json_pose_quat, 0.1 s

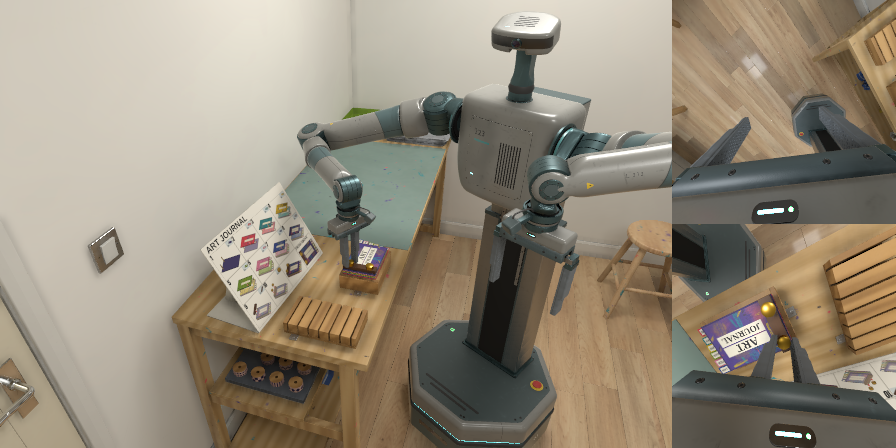R 453 -257 101, 0 0 -100, 100 -5 0, 26. L 473 311 349, 0 0 -100, 0 -100 0, 128. Base. Camera 1230 640 1013, -53 -65 -55, -76 65 -4
{"right": {"position": [0.453, -0.257, 0.101], "rotation": [0.000, -0.725, -0.689, 0.000], "gripper": 0.026}, "left": {"position": [0.473, 0.311, 0.349], "rotation": [0.001, 1.000, 0.000, -0.001], "gripper": 0.128}, "base": [0.000, 0.000, 0.000]}

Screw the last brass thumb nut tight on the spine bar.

{"right": {"rotation": [-0.003, -0.725, -0.689, 0.000], "gripper": 0.036}}
